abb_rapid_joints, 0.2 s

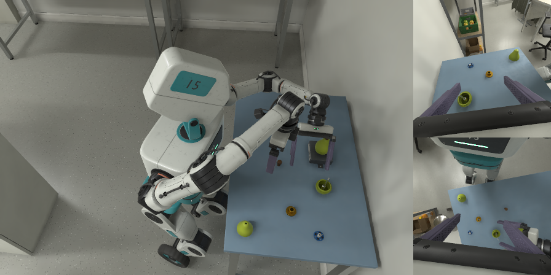R joints 143 -3 -104 67 -35 97 -113, 367 65 366, 0 0 -100, 0 100 0, 128. L joints 58 60 -40 102 -74 78 -38, 493 194 183, 20 -68 -71, -96 -28 0, 128. Torso joints 304. Base. Camera 422 -556 1294, -27 51 -81, 90 43 -3
T_ROB_R: MoveAbsJ [142.6,-3.4,-104.5,67.1,-35.4,97.2,-112.9], vmax, fine, tool0;
T_ROB_R: g_MoveTo 128.0;
T_ROB_L: MoveAbsJ [57.6,60.0,-40.4,102.1,-73.5,77.6,-38.3], vmax, fine, tool0;
T_ROB_L: g_MoveTo 128.0;
Set_torso [304.4];
Set_base [0.0,0.0,0.0];

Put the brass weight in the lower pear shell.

T_ROB_R: MoveAbsJ [141.1,-0.8,-104.9,71.4,-35.1,95.7,-111.6], vmax, fine, tool0;
T_ROB_R: g_MoveTo 88.0;
T_ROB_L: MoveAbsJ [56.3,58.5,-41.6,103.7,-75.9,75.2,-36.9], vmax, fine, tool0;
T_ROB_L: g_MoveTo 88.0;
Set_base [0.1,0.0,0.0];
